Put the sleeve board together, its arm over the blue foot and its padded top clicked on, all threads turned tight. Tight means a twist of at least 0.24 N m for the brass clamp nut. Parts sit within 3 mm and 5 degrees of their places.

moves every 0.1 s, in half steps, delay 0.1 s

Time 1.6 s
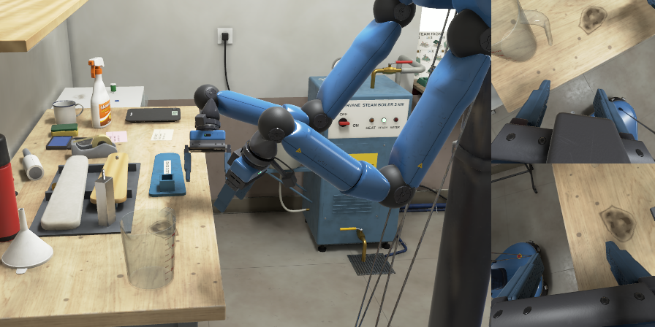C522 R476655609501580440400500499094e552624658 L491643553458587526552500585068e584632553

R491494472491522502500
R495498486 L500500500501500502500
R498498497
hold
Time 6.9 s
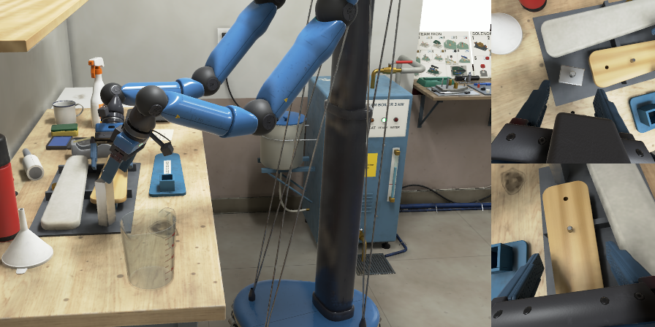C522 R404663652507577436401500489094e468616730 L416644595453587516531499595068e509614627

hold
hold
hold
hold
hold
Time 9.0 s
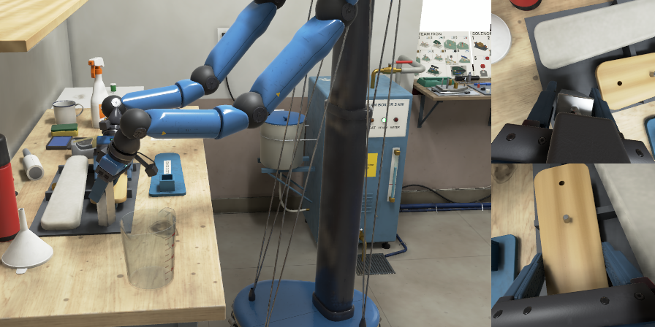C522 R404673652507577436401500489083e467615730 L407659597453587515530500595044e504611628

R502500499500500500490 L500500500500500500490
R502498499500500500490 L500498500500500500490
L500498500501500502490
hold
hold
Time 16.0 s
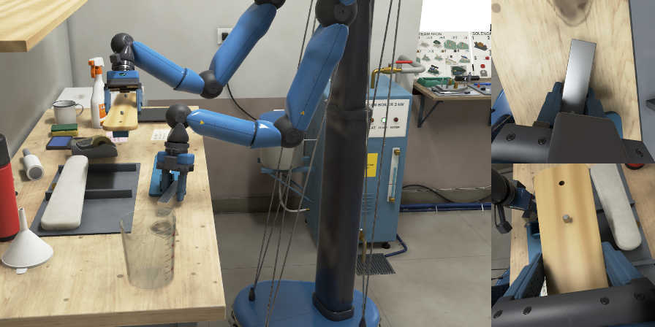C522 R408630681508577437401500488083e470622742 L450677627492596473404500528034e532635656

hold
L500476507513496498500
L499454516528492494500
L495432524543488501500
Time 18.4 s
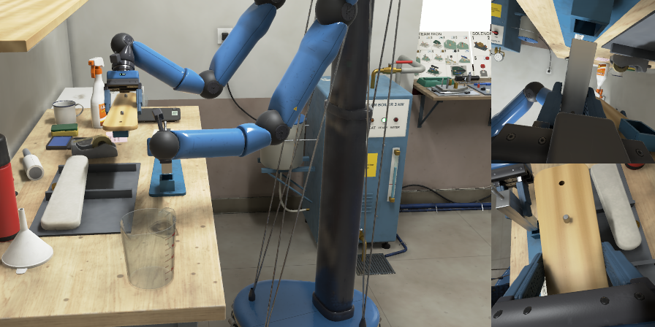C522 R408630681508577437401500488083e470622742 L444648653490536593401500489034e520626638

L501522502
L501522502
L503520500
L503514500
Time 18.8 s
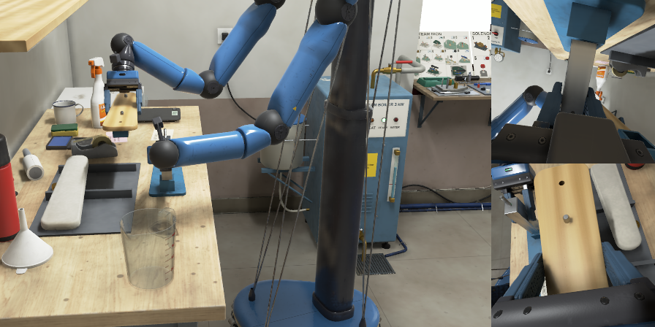C522 R408630681508577437401500488083e470622742 L443653653490536593401501489034e519626637

hold
hold
hold
L501512502
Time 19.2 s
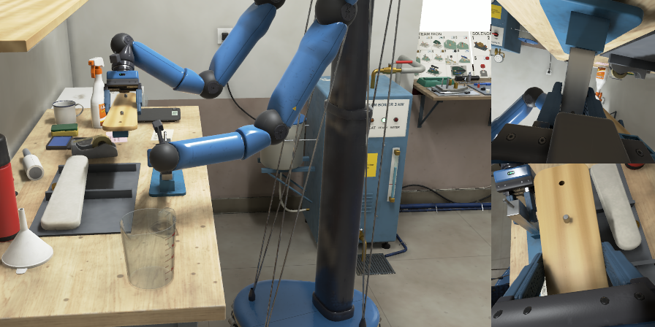C522 R408630681508577437401500488083e470622742 L443654653490536593401501489034e519626637

L501526502
L503528500
L503524500500500500524
L501514502500500500500
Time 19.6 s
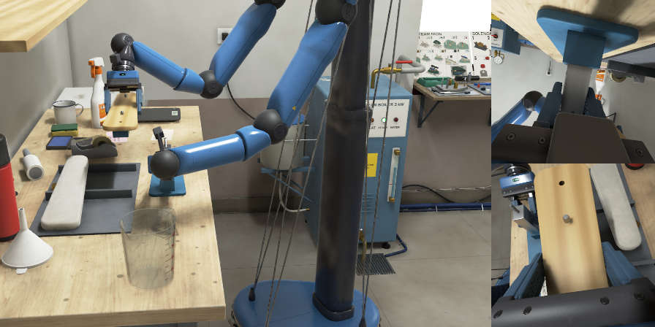C522 R408630681508577437401500488083e470622742 L443660653489535593401500488034e518625637

hold
hold
hold
hold
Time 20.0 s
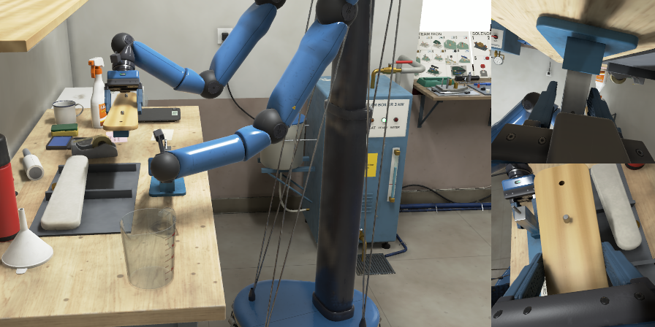C522 R409630681508577437401500488083e470622742 L444661653489535593401500489055e518625637

hold
L503498500
hold
hold
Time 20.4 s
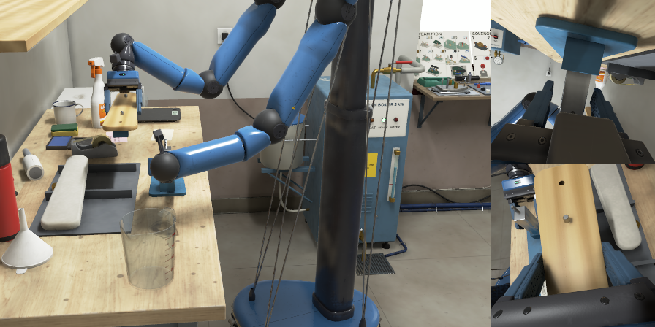C522 R408630681508577437401500488083e470622742 L444661653489535593401501489058e518625637

hold
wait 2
L500500500
hold
hold
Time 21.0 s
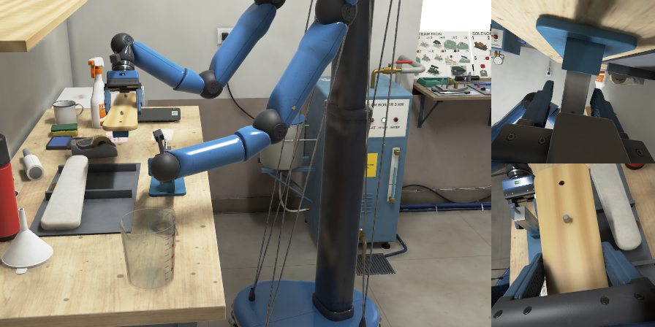C522 R408630681508577437401500488083e470622742 L443661653489535593401501489058e518625637

L497484522500500500536
L496470542496502501500
L505468541478508507500
L515470524456512515500
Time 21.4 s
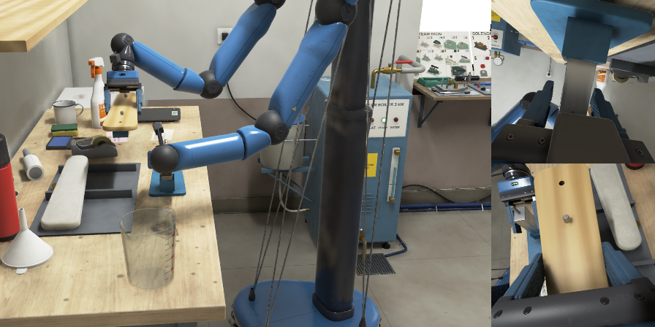C522 R408630681508577437401500488083e470622742 L443656659491542590400498491058e520627641

L519478499437514529500
L520486480424516546500
R510496497 L519488471422526553500
R521496495 L519484469421536551500
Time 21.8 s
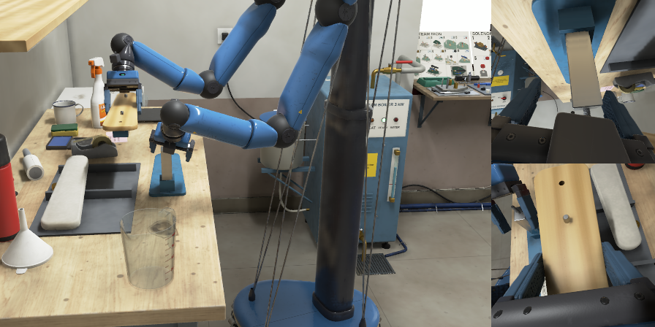C522 R409630681508577437401500488083e470622742 L447653657483576563404472509094e526631647

R530498493 L517482470419546545500
R534496492 L519482471420554536500
R534496492 L520478470423560527500
R531496492 L523476471427564519500
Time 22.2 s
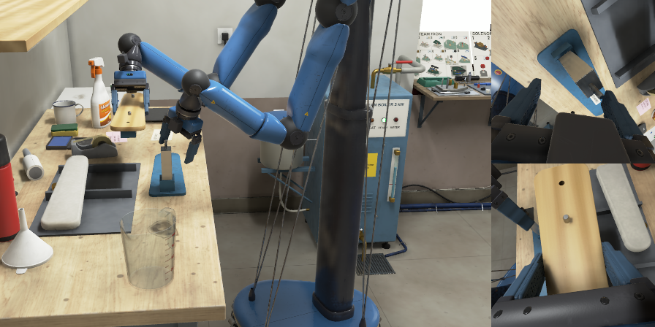C522 R415630679508577437401500488083e474625742 L451649650470594518429466562094e534635654

R525498494 L524472472436568515500
R519498496497500500500 L527468473447574512500
R513498498 L525468477464574519500
L523468483481574529500
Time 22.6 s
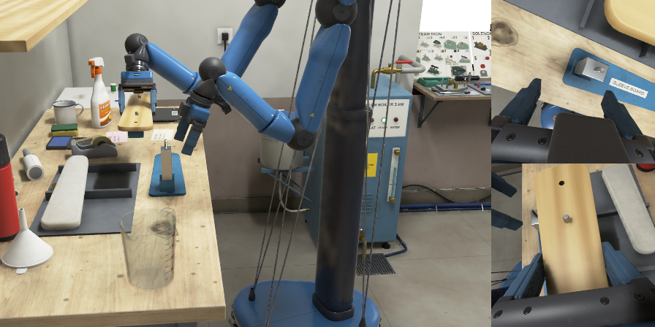C522 R420630678508577436401500488083e478627742 L456642644460592494477496597094e541637658

L519470489496566538500
L514472495505554544500
L510474497508542541500
L507480500508532534500
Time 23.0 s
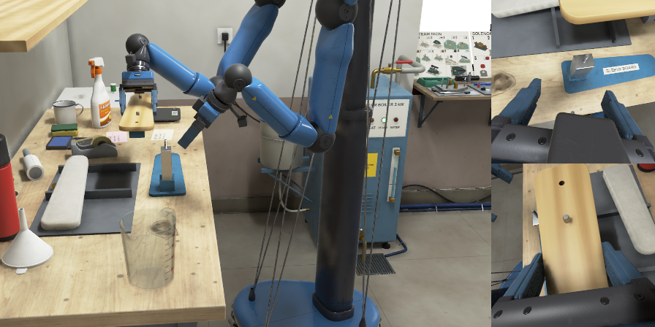C522 R421630678508577436401500488083e478627742 L460635642435574518527500596094e557640659

L506486501507522522500
L506492501505516514500
R500498500 L503496500503508508500
hold
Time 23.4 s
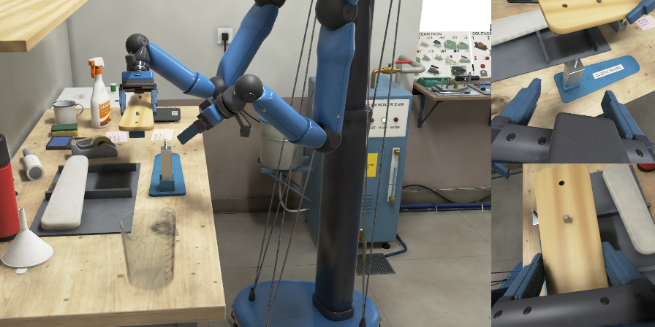C522 R420630678508577436401500488083e478627742 L461633642429564530539500592094e559640660

hold
hold
hold
R527500503
R552502506500502500500
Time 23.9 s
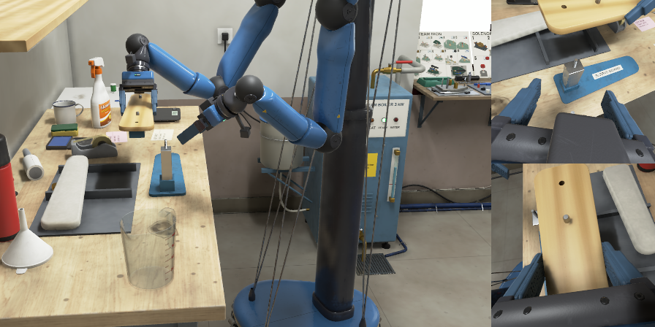C522 R421630678508577436401500488083e478627742 L461633642429564530539500592094e559640660

R558502507
R552500506
R549502506
R546504506
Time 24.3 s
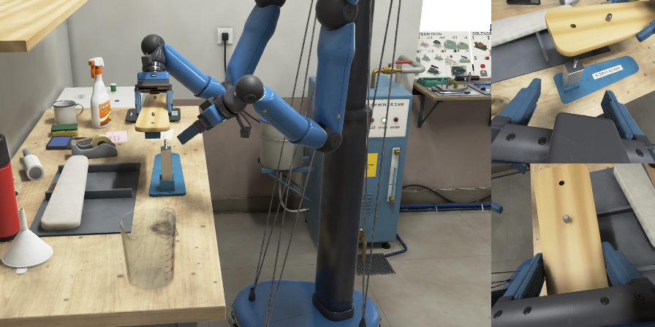C522 R433631679507577436401500489083e487632745 L462633642429564530539500592094e559640660

R535514504
R525524504
R514530502
R504532502
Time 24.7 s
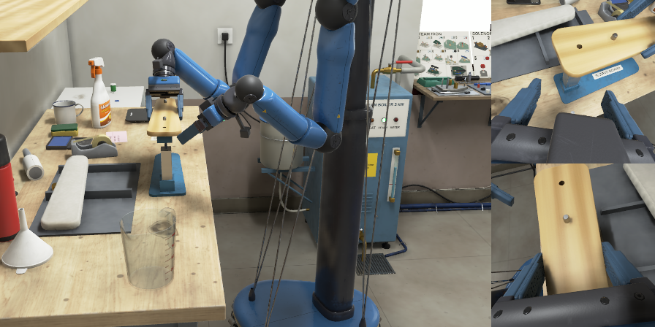C522 R440635680507577436401500489083e494635747 L461633642429564530539500592094e559640660

R500530500
R500524500
R500512500
hold
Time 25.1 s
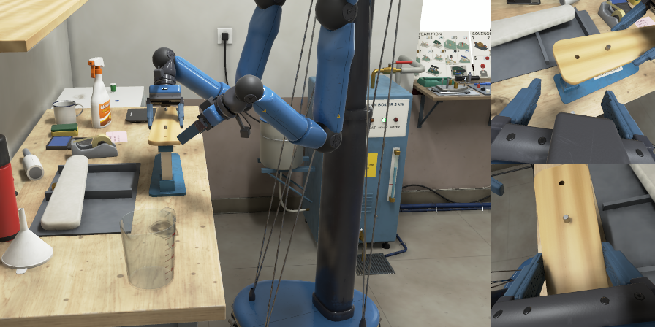C522 R440641680507577436401500489083e498636749 L461633642429564530539500592094e559640660

R501498502
hold
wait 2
R501508502
R501520502501500502500
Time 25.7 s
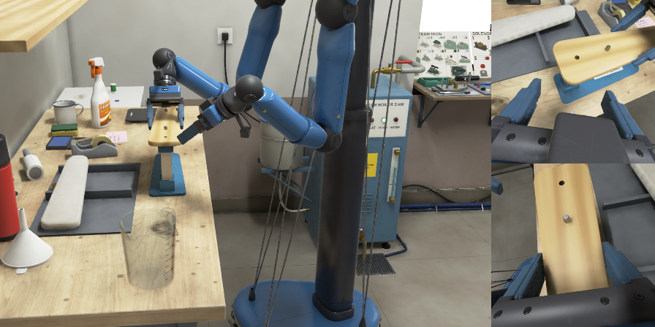C522 R440642680507577436401500489083e498636749 L461633642429564530539500592094e559640660

R501522502
R501518502500502500511
R501512502
hold
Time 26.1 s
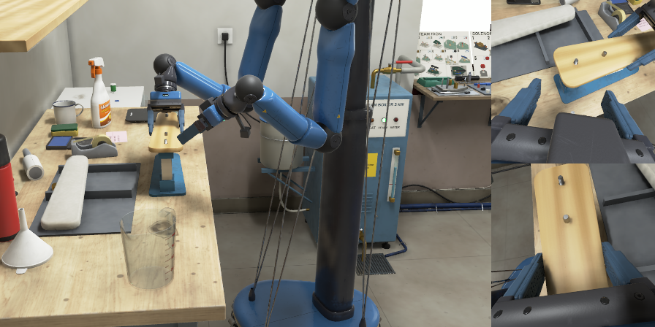C522 R440646680507577436401500489083e500637750 L461633642429564530539500592094e559640660

hold
R500494500 L499500496499498498465
R500472500 L496500471500482493500
R494452499503500500500 L491500440501460484500
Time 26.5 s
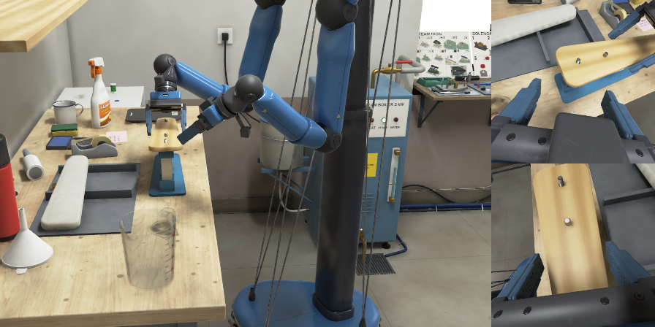C522 R440645680506577436401500490094e500637750 L461633641429565528537500593094e559640660

R466456505510504500500 L486500403504436475500
R436472510517508500500 L483500376507416470500
R413492514520510500500 L482500361512406466500
R402506515520510500500 L483500359518400467500
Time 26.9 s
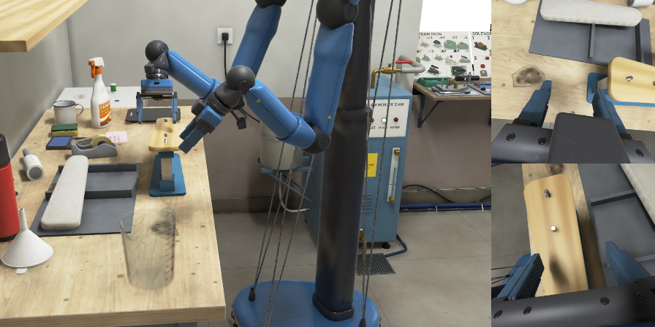C522 R431637682504582443400500493094e490633746 L458633618437578496484493598059e550639654

R399516517520508500500 L485498362524400472500
R403520517520508500500 L487496368528402477500
R419524515517508500500 L489496374529406486500
R439526512516508501500 L489496384530412493500
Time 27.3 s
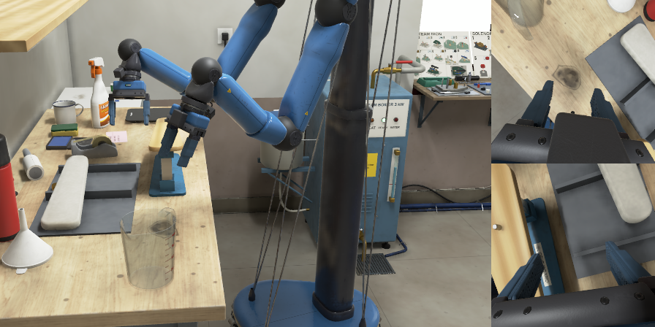C522 R407642686501590457400502501094e473623740 L454633585469592476415485551059e525628635

R462524508511506502500 L491496400528422497500
R479518505508504501500 L492494414524434499500
L493496436518450501500
L494496455514464502500
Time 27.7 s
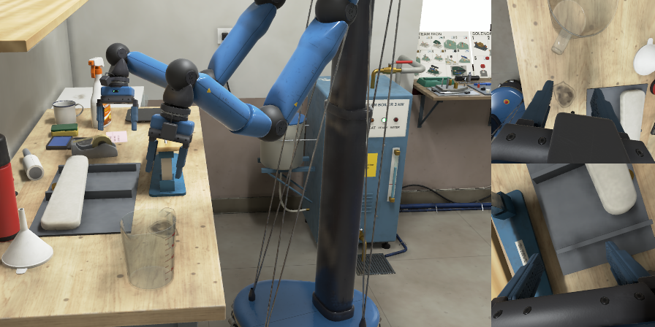C522 R401646687500593463400501504094e470621739 L453633567481596481402482504059e517618624

R501500502 L496498471508476501500
L497498480504484502500
L498498491501492502500
hold
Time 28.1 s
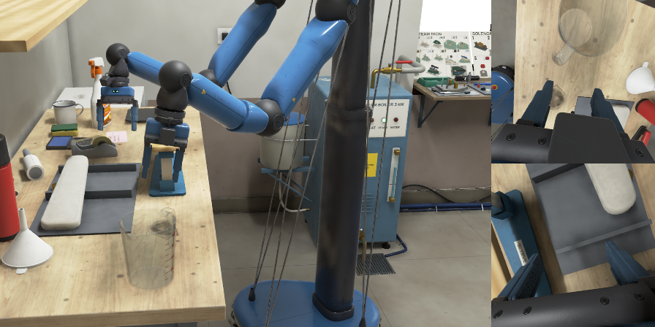C522 R401646687500593463400501504094e470621739 L452632561483597484403481486059e514613618

L500500500500500500500
L500500500
hold
B503504502
B509510507
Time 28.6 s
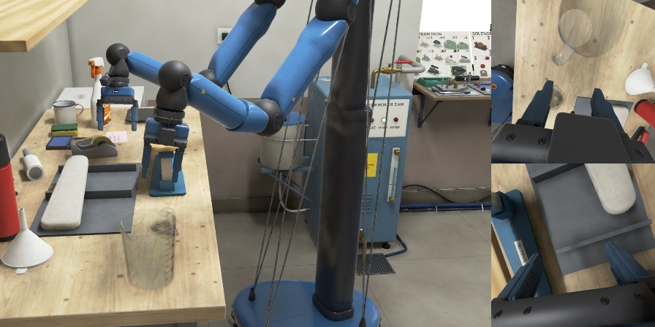C522 R401646686500593463400501504094e469621738 L452632560483597483403481485059e514613617

B515516511
B519521514
B523527517
B526530520
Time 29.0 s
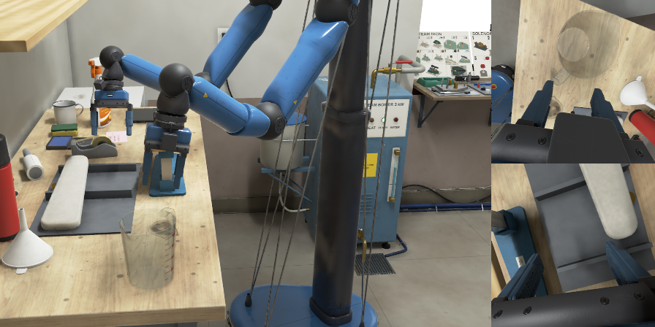C522 R399646671501593463400501500094e466621728 L454632547484597483404481482059e514613608

B527531521
B527531521
L502496503 B525530520
B523527518
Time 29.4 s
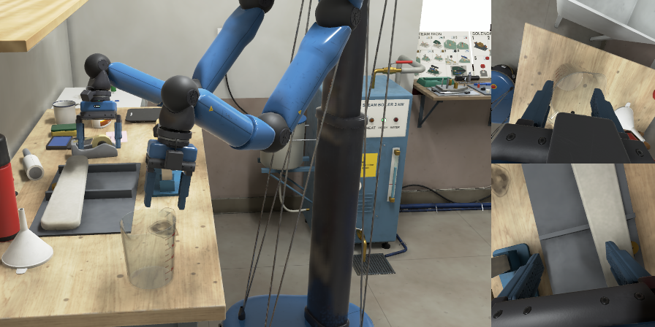C522 R397646643503593463400501494094e460621704 L460633522485597482405481476059e515613588

B519522515
B515516511
R501498504 B509510507
hold
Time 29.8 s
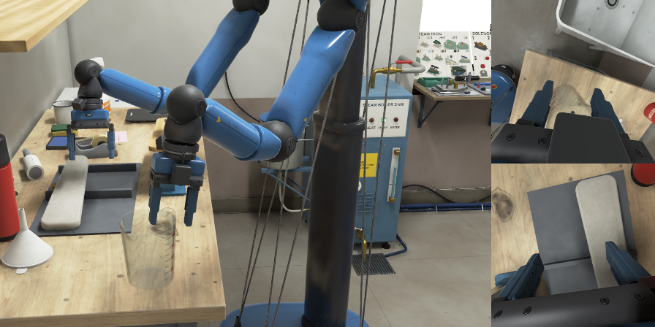C522 R396646624505593464401501490094e457621687 L464633506486597482406481472059e518613574

hold
hold
hold
hold
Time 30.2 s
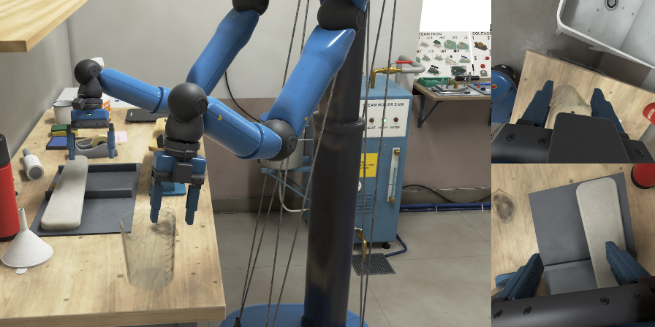C522 R397646625505593463401501489094e457621686 L465632508486597481406481472059e518613572

hold
hold
hold
hold
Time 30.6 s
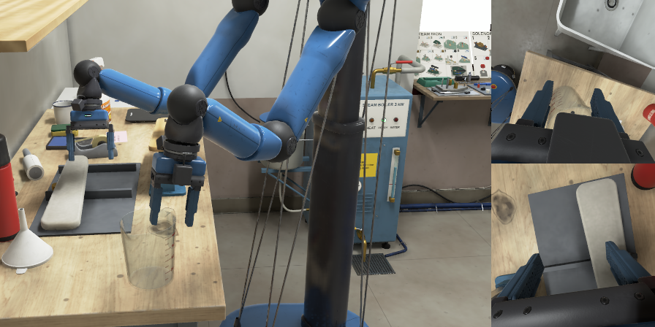C522 R397646624505593464401501489094e457621685 L465633506486597482406481471059e518613572

hold
R478518501 L501498502504484502500
R458536501 L502500499506464505500
R452538503 L499502498510446507500
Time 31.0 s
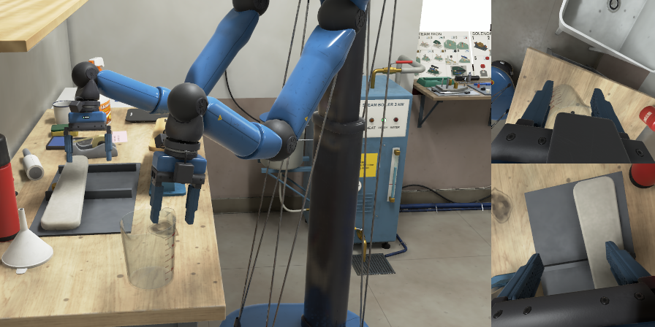C522 R392650625505593464401501489094e454619685 L465632507486597482411480459059e518612572

R454534502 L497502500513430511500
R457534502 L500498500511426514500
R458532504 L501498502509428516500
R466526505 L501498502507444512500
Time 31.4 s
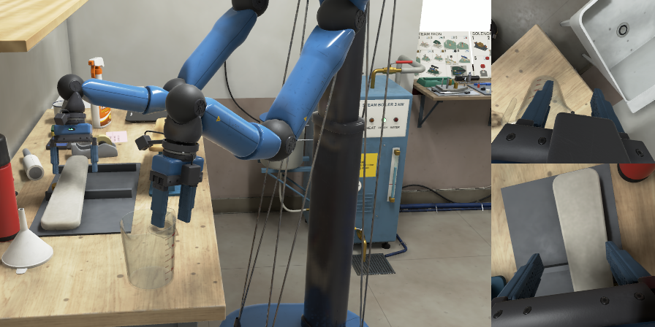C522 R383657625506593464401502489094e450616685 L465632507486598483442478422059e517612572

R477518502 L500498500503462508500
L500500500501482504500
R497502500
L502500499500500500500
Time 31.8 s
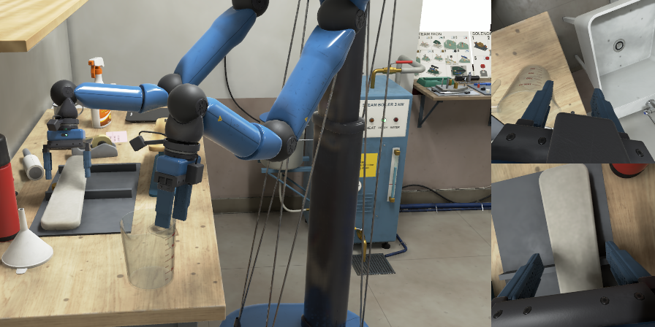C522 R379661625505593464401501489094e446612684 L464632507485597482464478410059e518613572

hold
hold
hold
R499514498499500498500
R500526497
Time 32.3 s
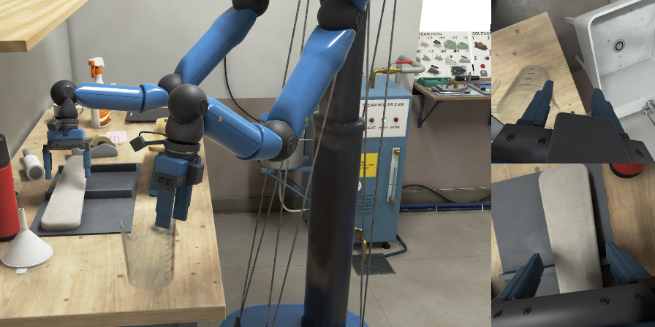C522 R379660625505593464401501489094e446612684 L465632507485597482464478409059e518613572

R500532497
R500532500
R500528500
R500522500
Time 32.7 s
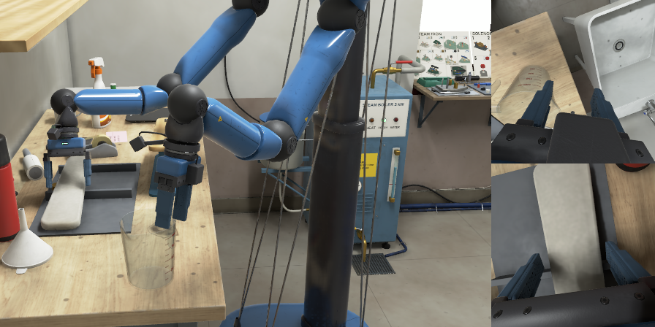C522 R379668625506593463401502489094e446612684 L465632507485597482464478410059e518613572

R501512502
hold
hold
R500500500500500500460
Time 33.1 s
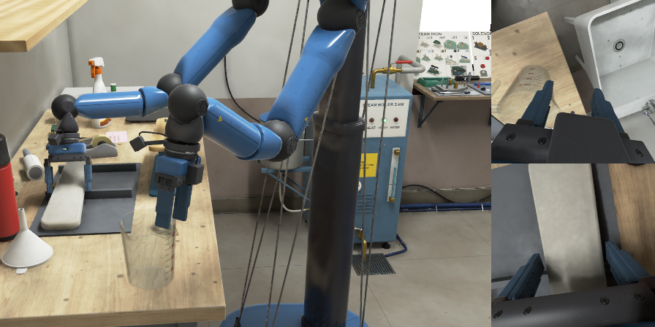C522 R379671625506593463401502489094e446612684 L465632507485597482464478410059e518613572

R500500500500500500460
R500500500500500500460
hold
R500500500500500500460
R500500500500500500490
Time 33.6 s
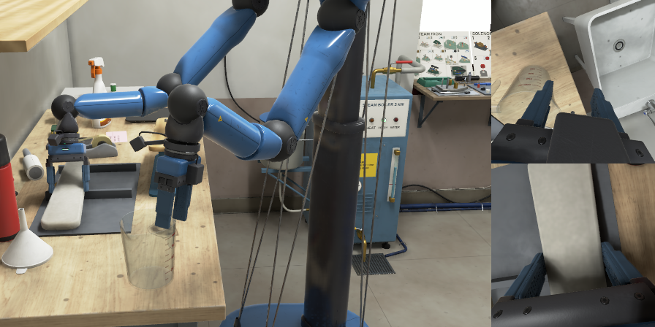C522 R379671625506593463401502489082e446612684 L465632507485597482464478410059e518613572

R500500500500500500490
R500498500500500500490
hold
hold
hold
L501498502
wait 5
R503498500
hold
hold
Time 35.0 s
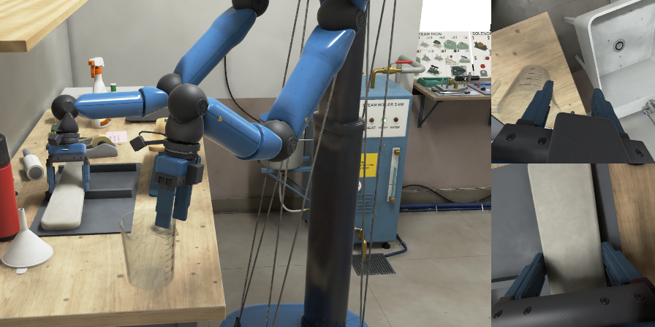C522 R379671625506593463401502489082e446612684 L465632507485597482464478410059e518613572

R500498500
hold
R500486500 L500500500501494502500
R500466500 L500500500502484503500
R514446502497498502500 L501498502504472505500
R540432503491490504500 L501498502505464506500
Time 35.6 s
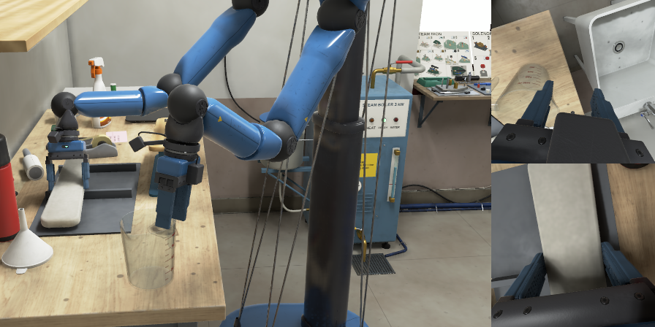C522 R379667624506593463401502489082e446612684 L464633507485597482469478407059e518613572

R566426506485482506500 L503498500505464506500
R586424506479478508500 L503498500505472506500
R598426505475476506500 L503498500504482505500
R598428505476474505500
